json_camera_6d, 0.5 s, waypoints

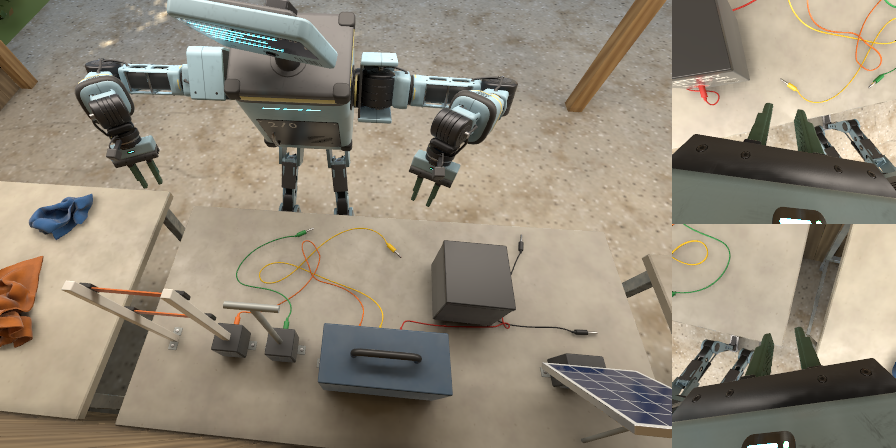R -530 -122 974, 14 75 64, -94 30 -15, 31. L 233 -69 918, -15 74 66, -88 -41 25, 31. Base. Camera 997, -2 -50 -86
{"right": {"position": [-0.530, -0.122, 0.974], "rotation": [0.310, 0.583, -0.751, -0.941, 0.301, -0.155], "gripper": 0.031}, "left": {"position": [0.233, -0.069, 0.918], "rotation": [-0.457, 0.538, -0.708, -0.876, -0.410, 0.253], "gripper": 0.031}, "base": [0.000, 0.000, 0.000]}

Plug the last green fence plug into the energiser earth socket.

{"right": {"position": [-0.529, -0.122, 0.974], "rotation": [0.310, 0.584, -0.750, -0.941, 0.301, -0.155], "gripper": 0.031}, "left": {"position": [0.234, -0.069, 0.918], "rotation": [-0.457, 0.539, -0.708, -0.876, -0.411, 0.253], "gripper": 0.031}, "base": [0.004, 0.084, 0.000]}
